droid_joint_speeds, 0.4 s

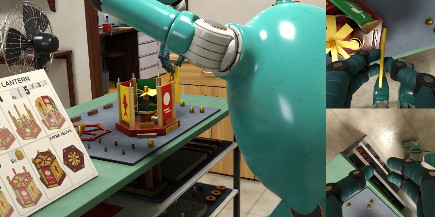R joints 120 115 -66 128 120 -103 -124, 331 -358 249, 0 0 -100, -98 19 0, 18, tips 0 -18 145, 12 17 146, -12 17 147. L joints 135 57 -84 112 -68 91 -8, 426 80 195, 1 9 -100, -1 -100 -9, 0, tips 0 11 145, 12 -6 147, -12 -6 146. Torso joints 384. Base. Camera -727 970 445, 78 -57 -26, -60 -80 -4

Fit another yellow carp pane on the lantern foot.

[0.00, 0.00, 0.00, 0.00, 0.00, 0.00, 0.00, 0.86, 0.000, 0.000, 0.000, 0.000, 0.000, 0.000, 0.000, 0.000, 0.000, -0.09, 0.08, -0.01, 0.16, -0.10, -0.06, -0.14, 1.00, 0.000, 0.000, 0.000, 0.000, 0.000, 0.000, 0.000, 0.000, 0.000, 0.000, 0.000, 0.000, 0.000]
